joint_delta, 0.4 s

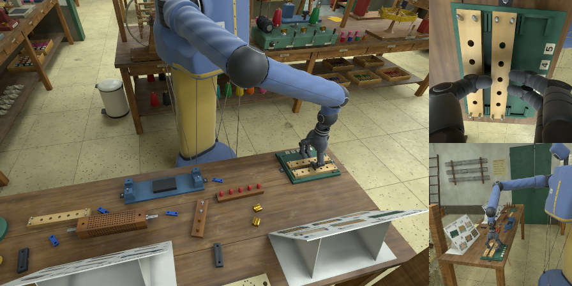R joints 90 12 -114 89 -66 -1 10, 762 52 36, 1 0 -100, -92 39 -1, 28, tips 0 -27 159, 15 24 161, -15 24 161. Torso joints 759. Base. Camera 1098 -800 880, -57 45 -68, 60 80 2

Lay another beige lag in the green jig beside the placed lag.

R498500499498502499498504t500497500i500502500m500502500 B500500500
